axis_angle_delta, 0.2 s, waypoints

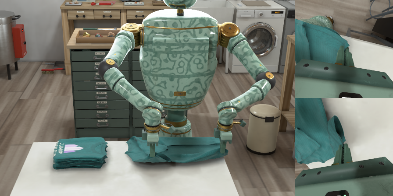R 497 -154 871, -7 1 -100, 100 -2 -7, 3. L 425 171 842, -12 0 -99, 99 -1 -12, 3. Base. Camera 2105 -240 1803, -92 4 -38, 4 100 1

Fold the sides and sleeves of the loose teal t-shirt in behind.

right position: -1.2 0.0 1.4; rotation: 0.13 -0.98 0.16 0.2; gripper: 0.1
left position: -0.5 0.0 0.3; rotation: -0.11 -0.99 0.00 1.6; gripper: 0.1
base: 0.0 0.0 0.0
